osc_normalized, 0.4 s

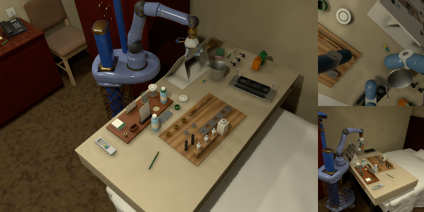R 466 -135 1171, -1 1 -100, 46 89 0, 48, tips 0 -39 140, 25 14 133, -24 14 133. Base. Camera 484 -1623 2332, -11 66 -74, 99 11 -5

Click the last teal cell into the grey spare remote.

[0.278, 0.252, -0.017, 0.007, 0.001, 0.792, 0.57, 0.000, 0.061, -0.021, -0.008, -0.007, -0.002, 0.009, -0.004, -0.002, 0.000, 0.000, 0.000]
